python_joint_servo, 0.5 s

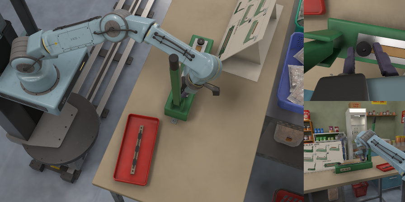R joints -23 61 -44 52 -12 118 108, 669 55 91, -32 -12 -94, -35 94 0, 36. Torso joints 457. Base. Camera 823 -599 1329, -18 42 -89, 94 34 -3
arm.servo_j([-0.400, 1.056, -0.770, 0.911, -0.215, 2.066, 1.894])
arm.gripper.move(0.036)
torso.move(0.457)
base.move(0.000, 0.000, 0.000)

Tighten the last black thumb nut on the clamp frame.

arm.servo_j([-0.495, 0.923, -0.609, 1.128, -0.301, 1.517, 1.317])
arm.gripper.move(0.037)
